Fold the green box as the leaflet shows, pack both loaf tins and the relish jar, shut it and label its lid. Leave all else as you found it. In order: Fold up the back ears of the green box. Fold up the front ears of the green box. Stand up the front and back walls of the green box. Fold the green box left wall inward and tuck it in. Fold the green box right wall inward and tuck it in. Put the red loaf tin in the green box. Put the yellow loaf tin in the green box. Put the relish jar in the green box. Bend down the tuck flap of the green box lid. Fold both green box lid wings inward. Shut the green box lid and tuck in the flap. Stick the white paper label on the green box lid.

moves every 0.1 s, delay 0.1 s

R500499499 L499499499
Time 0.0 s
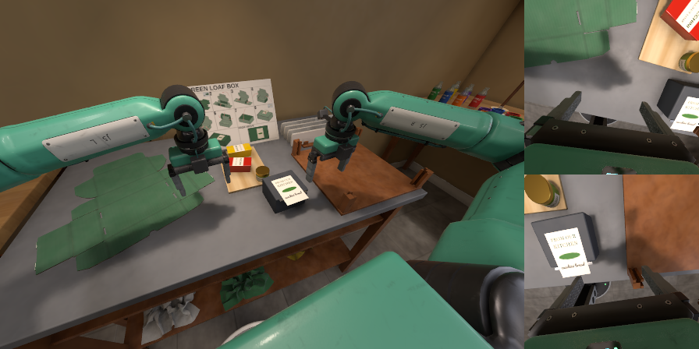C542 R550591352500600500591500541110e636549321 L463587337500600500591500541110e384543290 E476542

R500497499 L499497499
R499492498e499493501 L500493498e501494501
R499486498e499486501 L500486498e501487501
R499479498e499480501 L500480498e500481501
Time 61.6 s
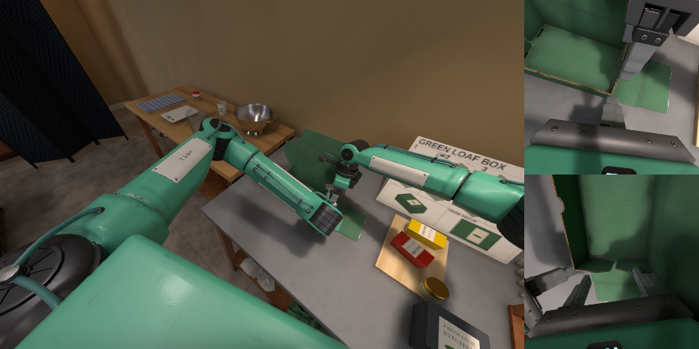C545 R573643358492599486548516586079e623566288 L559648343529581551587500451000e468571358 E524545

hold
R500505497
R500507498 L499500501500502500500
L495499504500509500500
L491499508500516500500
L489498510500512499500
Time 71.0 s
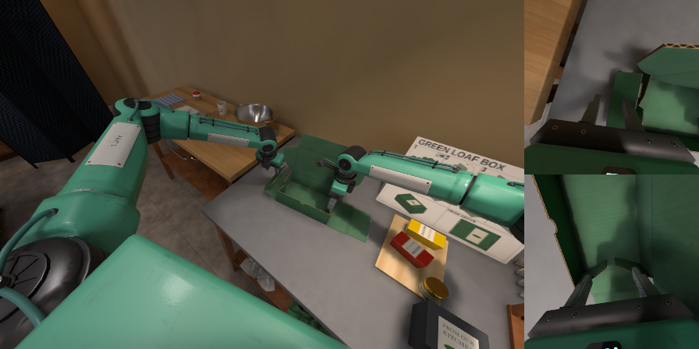C545 R573645359501600500550499587075e626564287 L514639398516594529587501450050e421557358 E524545

L510499494506501496500
L504500497
hold
hold
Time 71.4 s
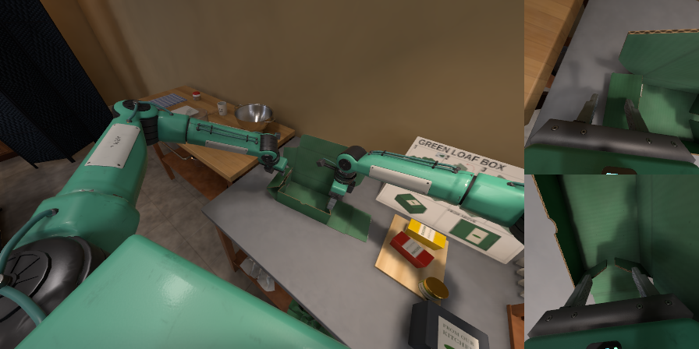C545 R573645359501600500550500587075e626564287 L518638396523590538586500449050e420558358 E524545

L506503496504500498518
L513506492508500494500
L518508489506500489500
L518510488501499485485e495517498
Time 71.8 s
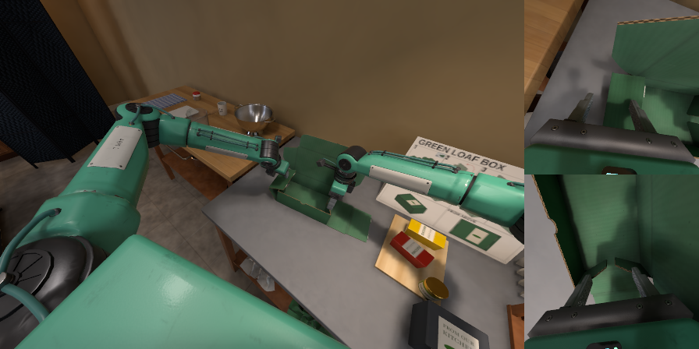C545 R573645359501600500550500587075e626564287 L521640394528585544586498449068e420560358 E524545

L515510490494499481500e487519495
L512509492489500479483e482518493
L509506495491500483500e488512495
L507506496495500491497e497509498
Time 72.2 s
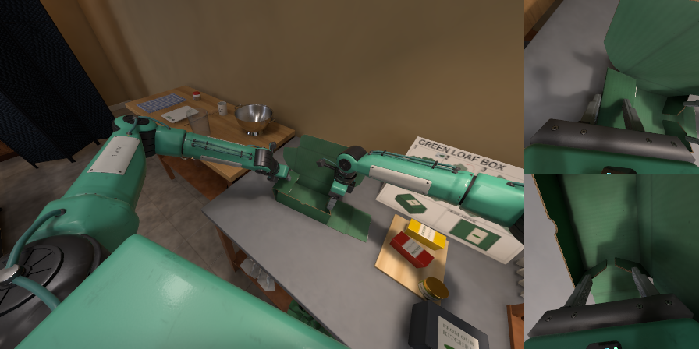C545 R573645359501600500550500587075e626564287 L527643390549579538583471452041e415568356 E524545

L505508498499501498500
L501513499501500503495
L499515500503500506500
L497519501504500509490
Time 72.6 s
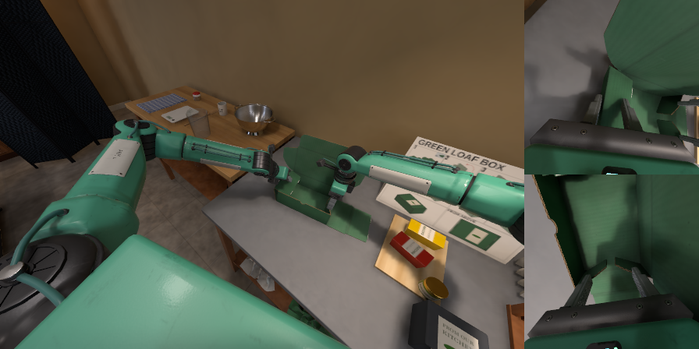C545 R573645359500600500550500587075e626564287 L529645390552577537582468452036e414570356 E524545

L495523502505500512500
L493527504506500515484
L491531505506499516500
L489534506506499518478e523504506
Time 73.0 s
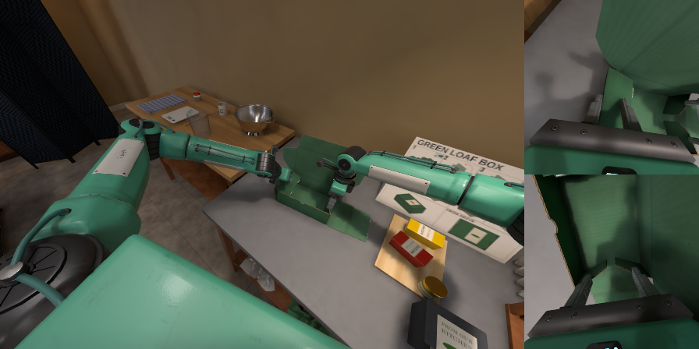C544 R573646360500600501550499587075e626565289 L529645391546578543584478449034e417570358 E524545

R500509498499499500500 L487536507506499519500e524504506
L486538508506499520482e525505506
L485541510506498521500e527507506
R500502503500500500500 L500502503499500500500
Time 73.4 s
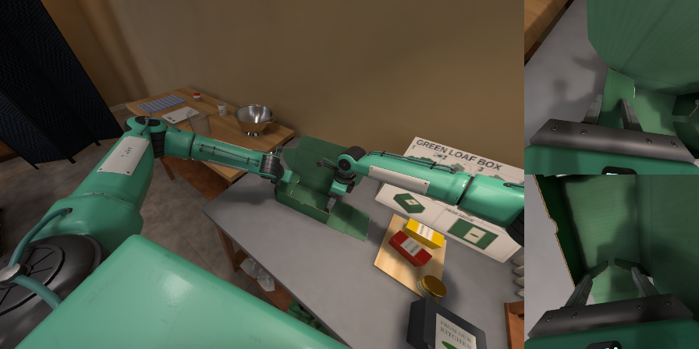C544 R573646361500600501550499587074e625565290 L529644392539579548585490448036e421569360 E524545

L500503503498500497510
hold
L498504499502500506490
hold
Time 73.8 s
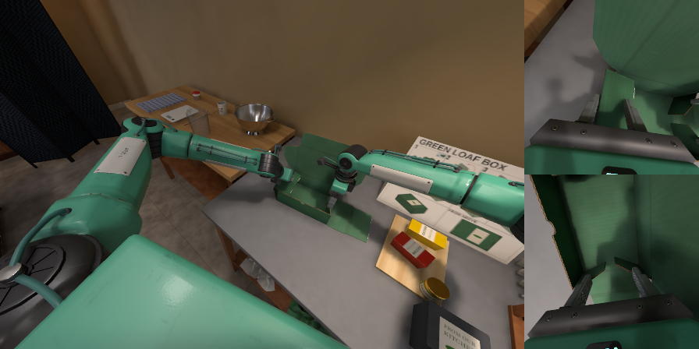C545 R573645359500600501550499587075e626564286 L529643390542578547584485448046e419569357 E524545

hold
hold
hold
hold
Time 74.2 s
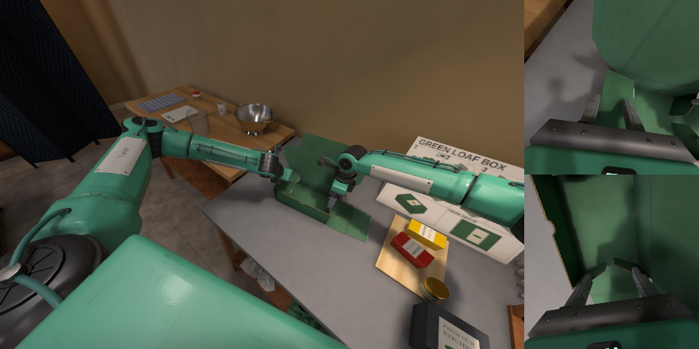C545 R573645359500600502550499587075e626564286 L529643390542578547584486448041e419569357 E524545

L498505499501500504504
hold
hold
hold
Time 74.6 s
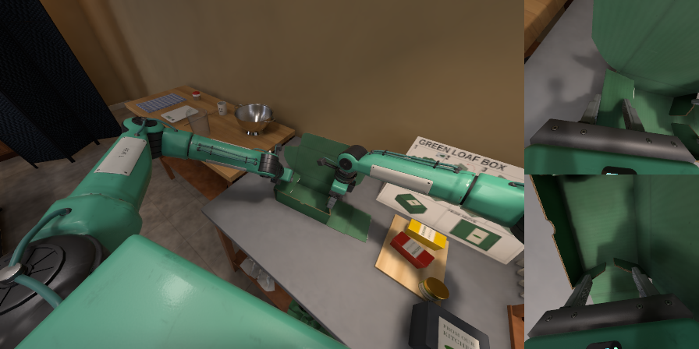C545 R573645359500600502550499587075e626564286 L529644390542578547584486448041e419569357 E524545

hold
hold
hold
hold
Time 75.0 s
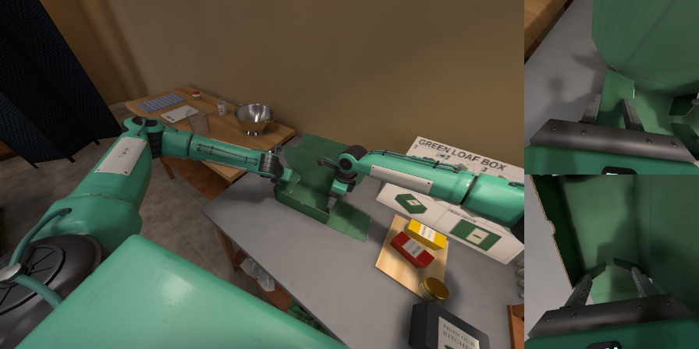C545 R573645359500600502550499587075e626564286 L529644390542578547584486448041e419569357 E524545

R499508497 L498505499501500503510
R499512497 L499505498500500502509
R499513497 L502506495494501498500e503497501
L505507493488502494493e499497500
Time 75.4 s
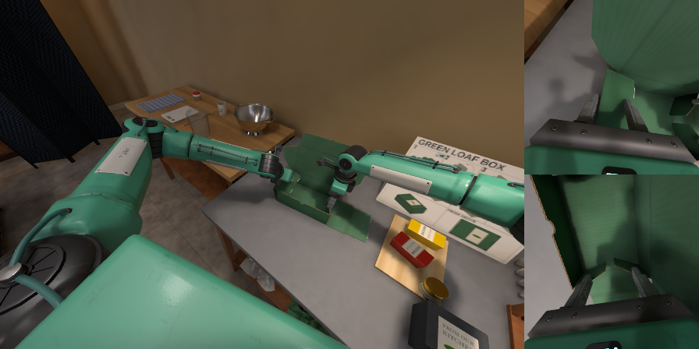C545 R573645360500600502550499587074e626564287 L529644390542578546584485448049e419570358 E524545

L506508494488501493500
L506507495492501493500
L504505496
L502502498499500499500
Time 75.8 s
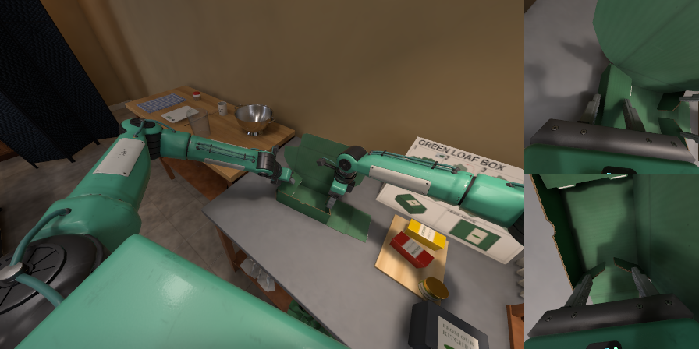C545 R573646360500600502550498587074e626564287 L531646388551579535581469450043e418570357 E524545

hold
L501500499
hold
L501501499500500500497
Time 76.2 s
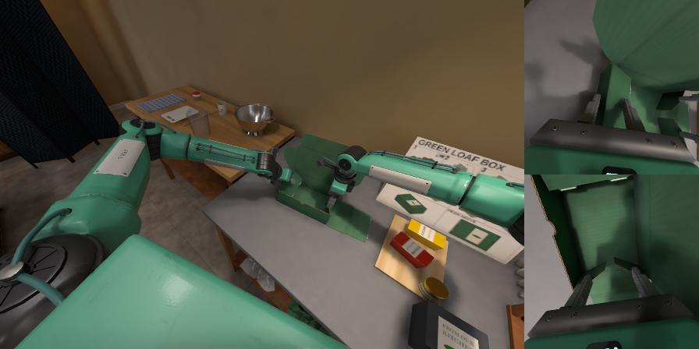C545 R573646360500600502550498587074e626564287 L531647388551579535581469450043e417571357 E524545

L502504500501500502500
L502507501502500504490
L500510502504500506500
L500512501505501508492
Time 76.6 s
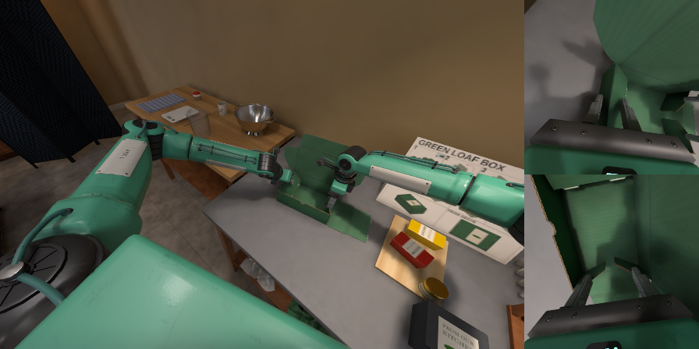C545 R573646360500600502550498587075e626565287 L531648389548580537582473450033e419571357 E524545

L498512502505501509500
L499511501505500510492
L497510502506500510500
L496511502506500510492
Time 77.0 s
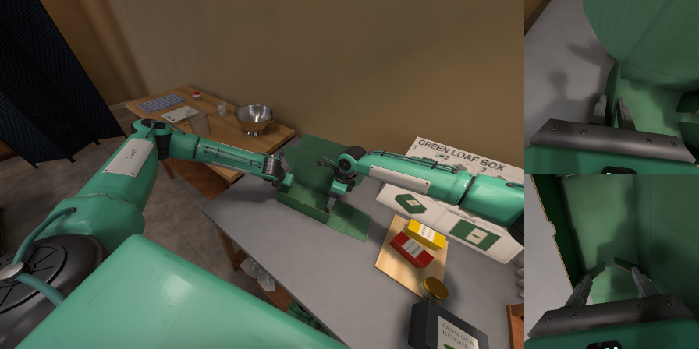C545 R573646360500600502550498587074e626565287 L530651390538582543585489448020e423571359 E524545

L495511503505500510500e514500503
L495510504505500510503e515499503
L495510506506500510500e517499503
L495510507506499510500
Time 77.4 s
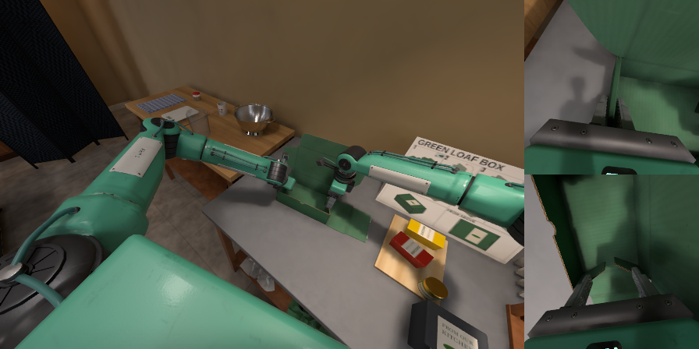C545 R573646360499600502550498587074e625565287 L529655390527582550585504447018e429571360 E524545

L496510507505499509500
L497512507504499507500
L497513505503499505500
L497516504
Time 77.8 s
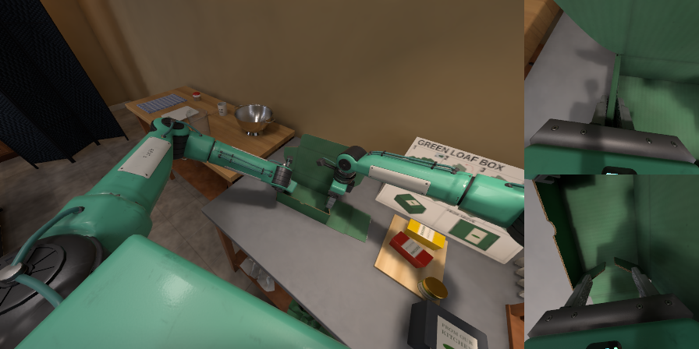C545 R573646361499600502550498587074e626565288 L529657392519582555584515448018e435572361 E524545

L497519504
L498521504
L498520504
L498519505
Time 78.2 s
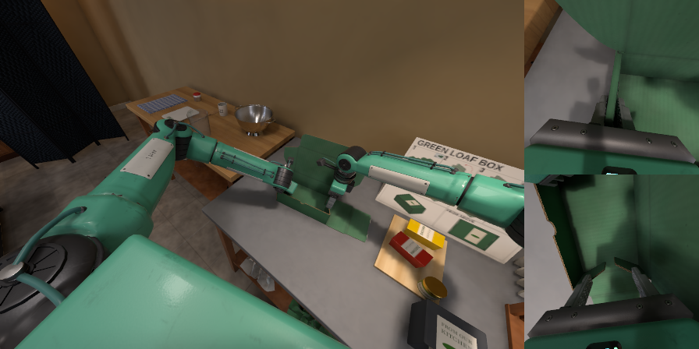C544 R573646361499600502550498587074e626565288 L529659393518582554584516448019e437573362 E524545

L498518505
hold
hold
R512497488498500500500 L499518505
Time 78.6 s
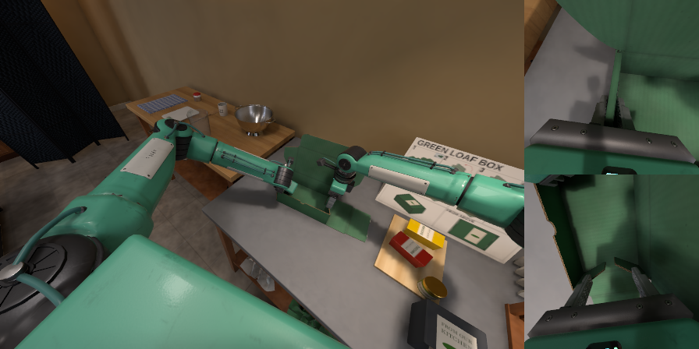C544 R573646361499600502550499587074e626565289 L529659393517583553584516448019e437573362 E524545

R526482477498501500493 L500518505
R540477470499505500500e534482467 Le503514498
R544480468500511500488e534483463 Le504509499
R540490473499521500500 L500517505504500499500
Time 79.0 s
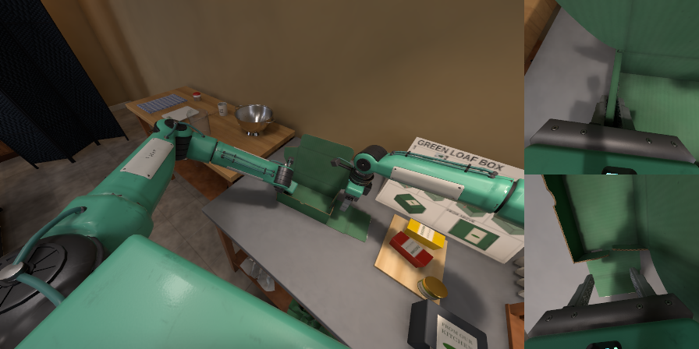C544 R585639351499600501554500584057e634561280 L529659392517583553584516448019e437573362 E524545

R533496480499529500489 L500516504504500498500
R525500487499533500500 L501512501502500495500
R520501490499534500489 L501507498499500492491
R517502491499535500500e509499488 L500506498499500491489
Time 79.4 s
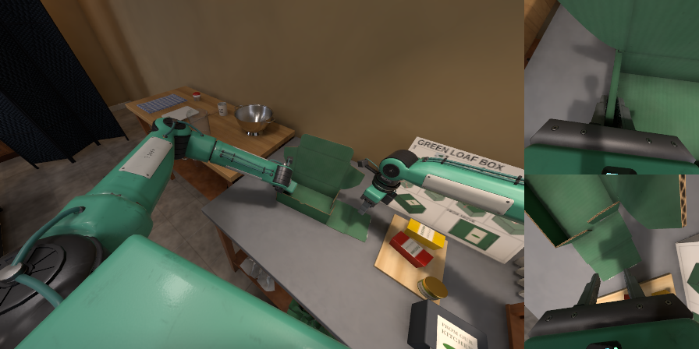C545 R597637343499600500584500555035e644559267 L529659391519584551584512448019e435572361 E524545

R515501492499535500489e506498490 L498506499501500493500
R515501492500534500500e506499491
R515502492500534500489e506501490
R515502492500535500500e506502490
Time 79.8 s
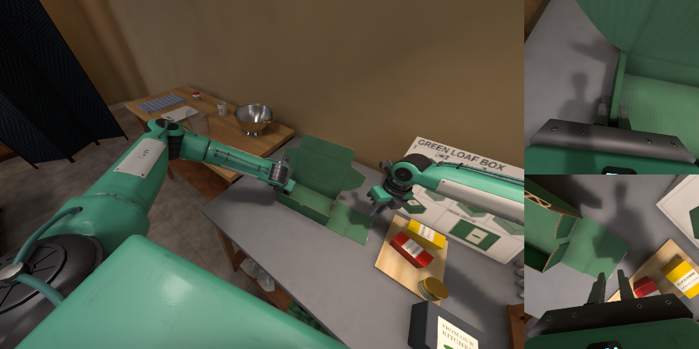C545 R604638339499600500600501507013e647558261 L529658390527584547584503446011e431572360 E524545

R514502493500534500488e505502491
R514502493500534500500e505501490
R514502493500532500500
R509501495500521500500
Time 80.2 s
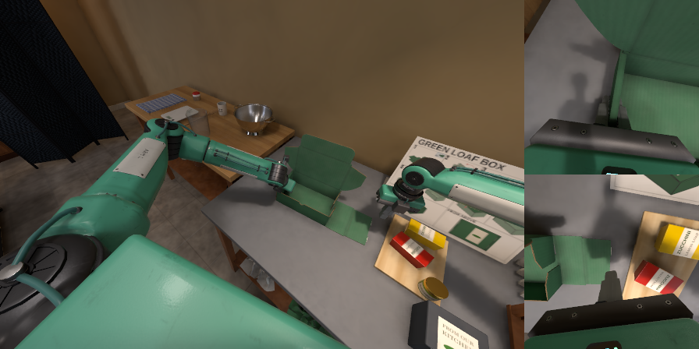C545 R610639336499600501591501459000e650558256 L529658390527584547584503446010e430572360 E524545

R503501498
hold
hold
hold
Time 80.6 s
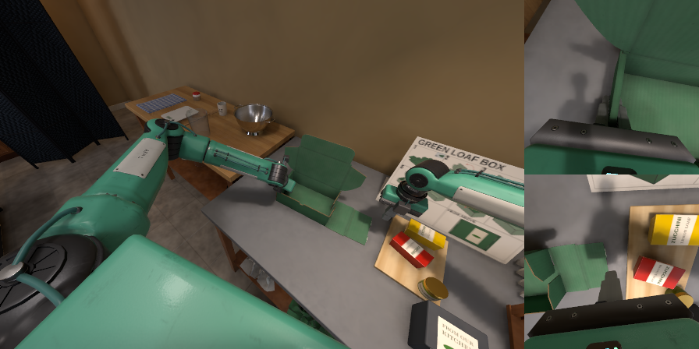C545 R612639335499600501585501448000e651559254 L529658390527584547584503446010e430572360 E524545

hold
hold
R499499499
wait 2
R499500500
hold
R499510498 L497508501503498499500
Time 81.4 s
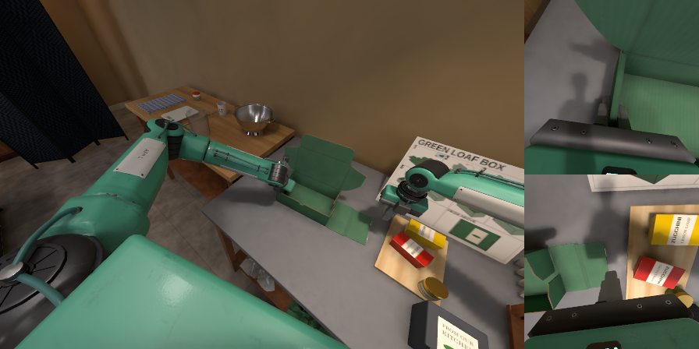C545 R612639335499600501585501448000e651559254 L529658390527584547584503446010e430572360 E524545

R498528496500501500500 L496507502502498497500
R498543495499502500500 L496507502502498496500
R498547495e495522507
R498541496500502499500e495518507
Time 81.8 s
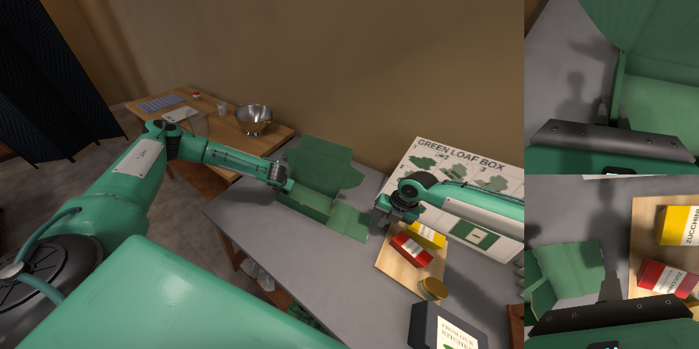C545 R611652334499600500585501447000e650564255 L528658390529584546585499447009e429573360 E524545

R498529498e496514505
R496517500e496508506
R493506504
R490502506
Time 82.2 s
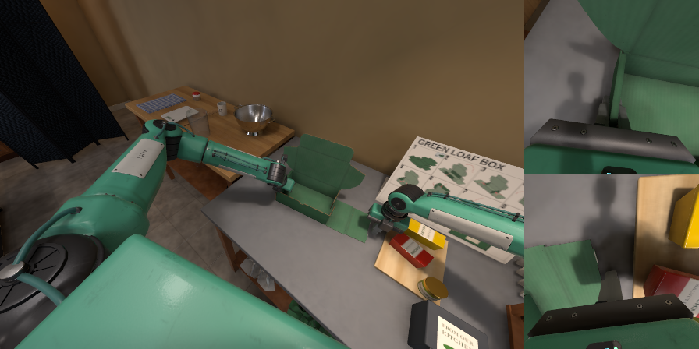C545 R611662333500600500584500445000e648569257 L528658391528584546585500447009e429573360 E524545

R489502506
R490499505501500502500
R492495504503500505500
R493489504506499509500
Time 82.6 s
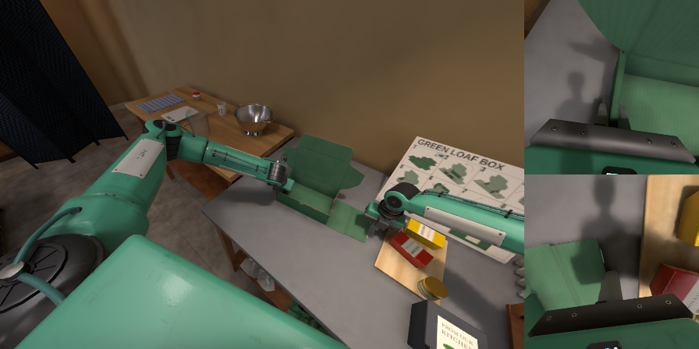C545 R608662335499600500584501445000e647569259 L528658391528584546585500447009e429572360 E524545

R491484505509499513500
R488481506509500514500 L499507500504500499500
R486480507507500511500 L500507500505500501500
R483481510504500505500 L500507500505500502500
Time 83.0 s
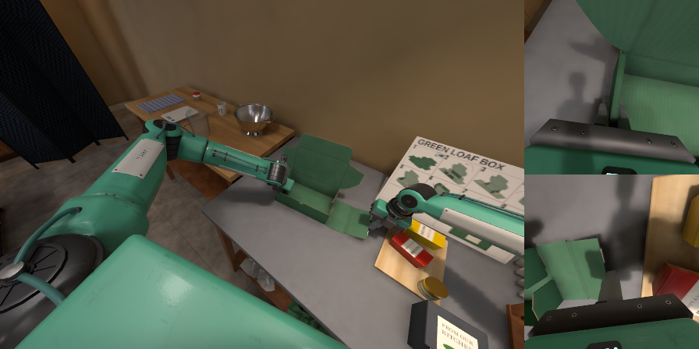C545 R606656336484598510582519446000e651570252 L528658391527584546585501448009e429572360 E524545

R479483513500500499500 L500507499505500501500
R474488516497500494500e485490533
R471497519494500491500
R476494518497500489500
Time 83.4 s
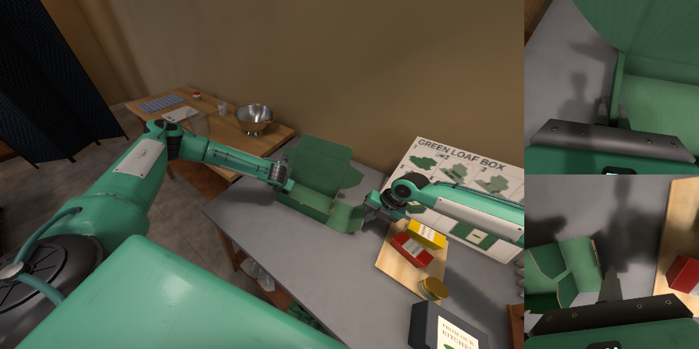C545 R599650341487599508583515446000e649567257 L528658391527584547585503447010e430572360 E524545

R481485515502501485500
R485478512508501484512
R485478511512501487500
R485483510514500490530
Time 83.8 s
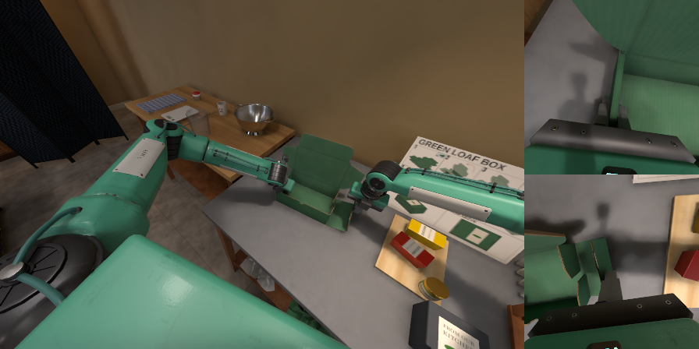C545 R592644347508599513584501446007e642561269 L528658390526584547585503447010e430572360 E524545

R485486510514500490500
R485491509513500491520
R485494509512500493500e490498513
R484498509511500493518e488499515
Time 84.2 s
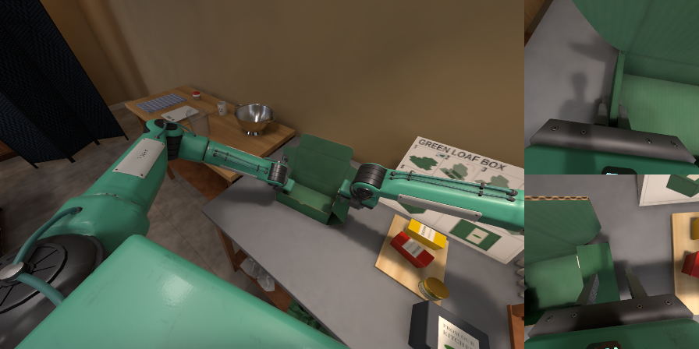C545 R585639351521592532584500446050e639558273 L528658390526584547585503447010e430572360 E524545

R485503510510500493500
R484508510511500496500
R484510510513500502500
R486511509515500510485
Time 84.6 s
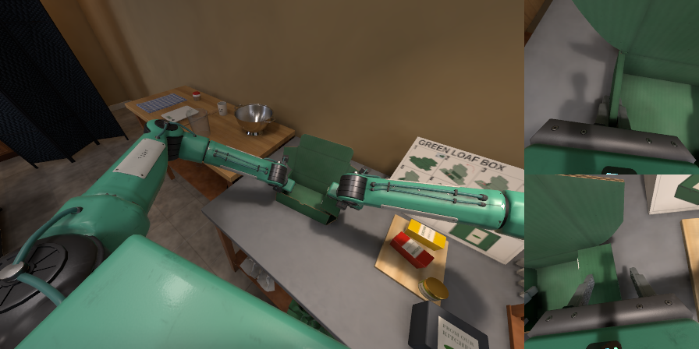C545 R579641356527584547584503445068e634560279 L529658390526584547585503447010e430572359 E524545

R488510507515500518500e515524481
R492508505512500518476
R494506503508500512500
R495504503504500506500
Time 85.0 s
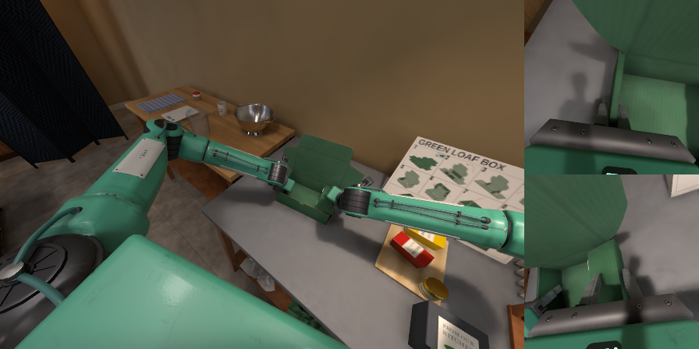C545 R574644359511578562580531448041e638569274 L528658391526584547585503447010e430572360 E524545

hold
hold
R500507502498499499497
R500512504497499497492
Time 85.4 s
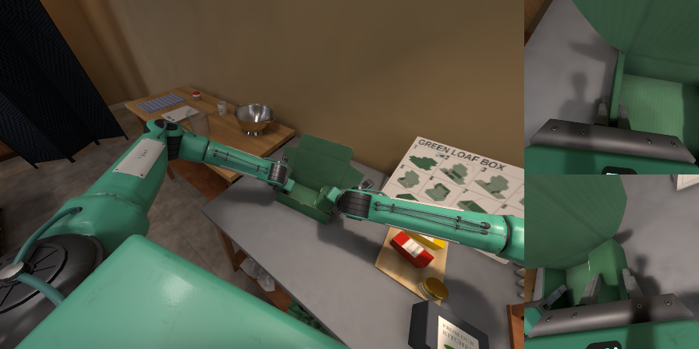C545 R573645359509577564579534449039e639571273 L528658391526584547585503447010e430572360 E524545

R500515503496499495500
R499515502495499494492
R501515500494500492500
R500515500494500492490e486497516 L502507499505500500511
